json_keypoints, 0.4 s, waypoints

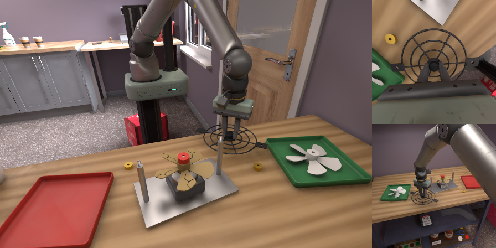R 590 211 900, -1 0 -100, -67 -74 1, 24. Base. Camera 1082 -63 1258, -84 22 -50, 27 96 -3
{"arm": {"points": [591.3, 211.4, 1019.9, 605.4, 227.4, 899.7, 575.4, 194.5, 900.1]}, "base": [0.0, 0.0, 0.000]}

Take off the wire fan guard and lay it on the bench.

{"arm": {"points": [590.6, 210.8, 988.0, 597.5, 218.5, 868.0, 583.7, 203.8, 868.0]}}
